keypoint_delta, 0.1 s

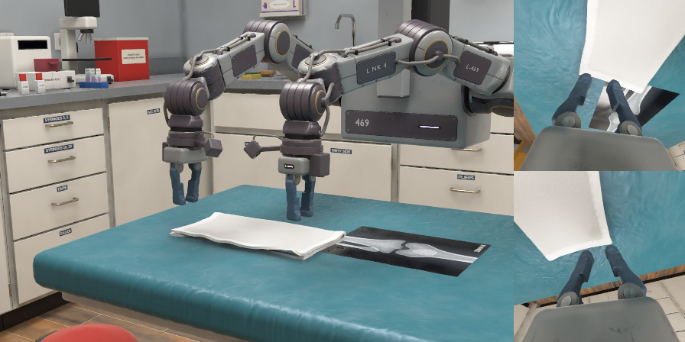R -135 272 1180, -4 100 -5, -57 -6 -82, 18. L 66 272 1059, -3 100 -4, 57 5 82, 23. Base. Camera 344, 0 19 98, 100 2 0

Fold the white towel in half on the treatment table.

R525454537522504530476497465 L527454537519504530472496465
